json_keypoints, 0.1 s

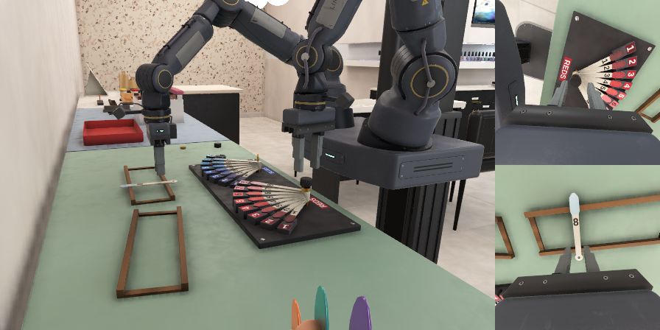R 568 -113 55, -1 0 -100, -5 -100 0, 24. L 291 140 107, 0 1 -100, 97 24 0, 38. Base. Camera 701 832 330, -35 -90 -27, -93 36 1
{"right": {"points": [568.4, -113.0, 174.8, 568.7, -90.9, 54.8, 566.7, -135.1, 54.8]}, "left": {"points": [290.6, 139.3, 227.3, 318.6, 146.9, 107.3, 262.6, 132.9, 107.3]}, "base": [0.0, 0.0, 0.000]}

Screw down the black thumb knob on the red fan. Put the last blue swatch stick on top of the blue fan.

{"right": {"points": [572.6, -116.6, 167.0, 573.5, -94.7, 46.9, 571.5, -138.9, 47.0]}, "left": {"points": [287.9, 134.7, 223.8, 315.4, 142.4, 103.8, 259.7, 127.5, 103.9]}, "base": [0.0, -0.2, 0.000]}
